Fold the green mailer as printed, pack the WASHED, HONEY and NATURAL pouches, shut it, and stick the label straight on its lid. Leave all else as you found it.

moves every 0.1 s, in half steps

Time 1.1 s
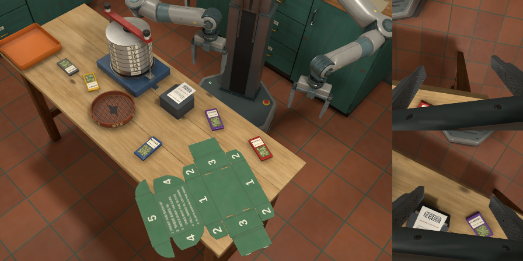C553 R521815581500600501591500458128e445756617 L626826527500600500591500458128e694755577

R500500502500500500494 L500500502
R491470486488508510500
R478422460467520521493e502422453
R467378437450530534500e507350420
R460356430442534541494e521296402
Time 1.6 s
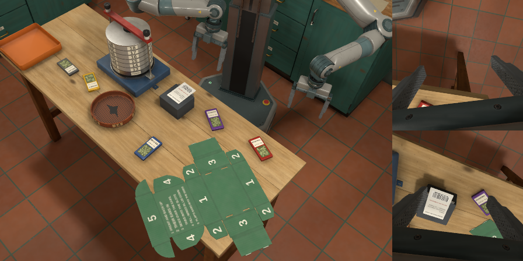C553 R518805575489598486586502449116e445745611 L625826527500600500591500458128e694755577

R458352428440536542500e546272403
R458350429440536542500e571264417 Le498500498
R464378447452528533500e570310444
R478426471471518518500e543388472
Re518458492
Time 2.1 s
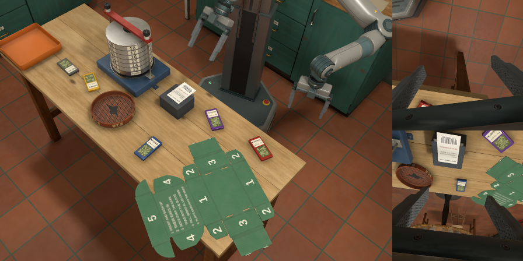C553 R510776561457579456571500430110e456703595 L626826527500600500591500458128e694755577

hold
hold
hold
hold
hold
R499502506
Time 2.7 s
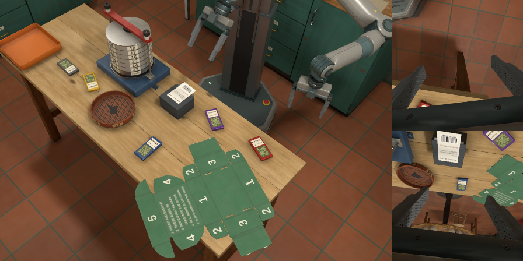C553 R510776561457579456571500429110e457701595 L626826527500600500591500458128e694755577

hold
hold
R501502504
hold
hold
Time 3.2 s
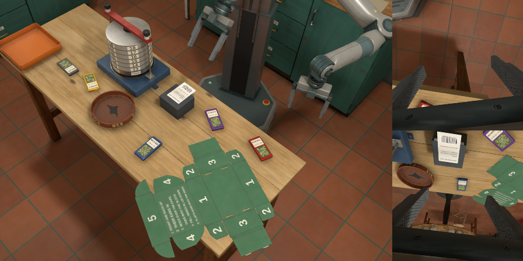C553 R510776562457579456571500429110e457702595 L626826527500600500591500458128e694755577

hold
B501503498
B502509496
B504516492
R502502498 B505522489
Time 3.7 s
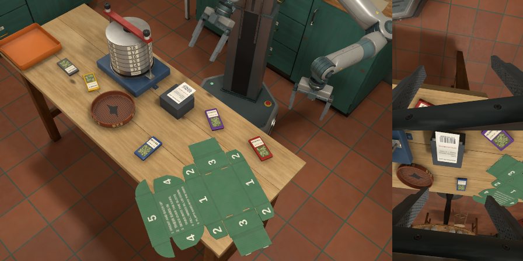C553 R511776560456579457570499428110e459702594 L626826523500600500590500457128e695755573

B507528487
B508534484
B510539481
B511544479
B512548477
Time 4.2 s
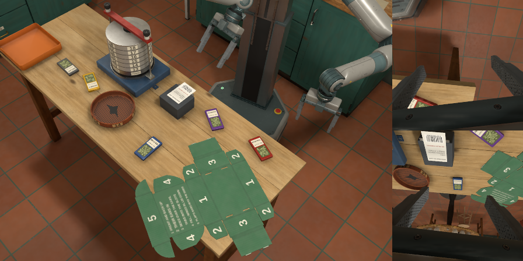C553 R520776551454579460565499424110e468702589 L632826507500600500587500451128e703755554

B513552475
B514556473
B515560471
B516563469
B517565468
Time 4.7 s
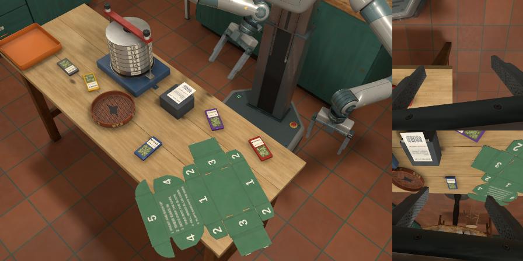C553 R531776536449579465556499417110e484702580 L638826480500600500582500442128e713755521

B517566468
B517567468
B518567467
B518567467
B517566468
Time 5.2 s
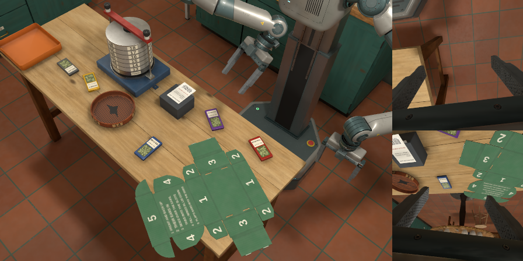C553 R542776518446579471546500411110e500702567 L641826450500600500574500433128e721755481

B516565469
B516564469
B516561470
B515558472
B514554474
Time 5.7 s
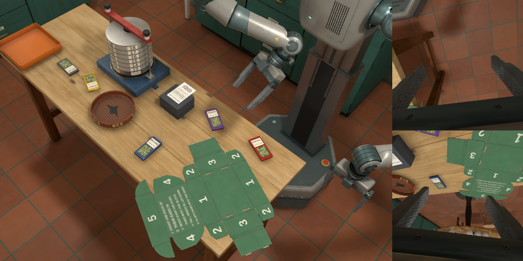C553 R549776502443579477537500407110e514702554 L641826424500600500567500426128e724755443

B513551475
B512546477
B510541480
B509536483
B507530485
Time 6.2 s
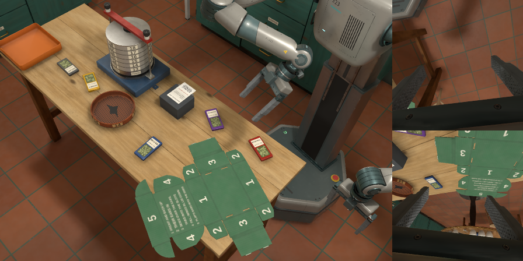C553 R554776487441579482529500404110e523702543 L639826402500600500560500420128e723755416

B506524488
B504518491
B503513494
hold
hold
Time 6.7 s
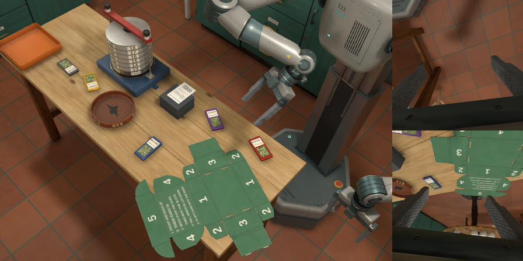C553 R555776483441579484526500404110e526702539 L638826396500600500558500419128e722755406

hold
hold
hold
hold
hold
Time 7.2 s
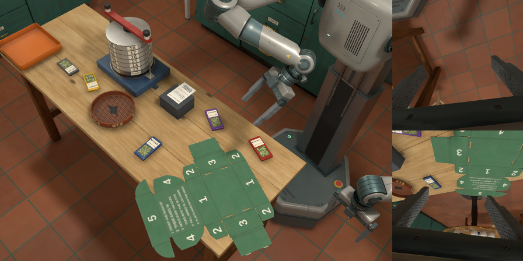C553 R555776484441579483527500404110e526702539 L638826396500600500558500419128e722755406

hold
R487538493501496488490e492492517 L495508497483500523469
R473576482501494476500e477512542 L488514491468500544500
R462602475501492467485e466534560 L484516488456500560460e604434519
R462606475501490467500e466556564 L473510492455500564469e590442520
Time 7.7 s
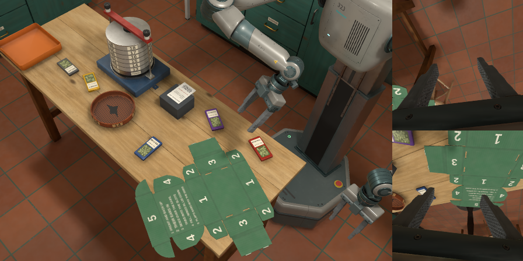C553 R552786481450585483529498404090e523703544 L637828394481597485559499419076e733750409

R462602475501490467500 L466506497458502562500
R459610473501490466490 L441504508464502554494
R457622470500490461500e479576559 L404502518473502539500
R452634467499488457490e487582552 L369500527484500525500
R448640464500486455500 L350498531491500512500
